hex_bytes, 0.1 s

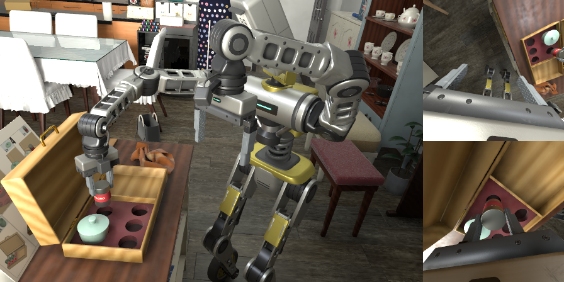R -296 604 766, 0 100 0, 70 0 72, 48. L 39 315 548, 0 100 0, -73 0 68, 110. Base. Camera 726, 3 48 87, 100 -6 0

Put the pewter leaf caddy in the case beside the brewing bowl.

8047FB8727FF8007F29AA800800800800800800000800800800
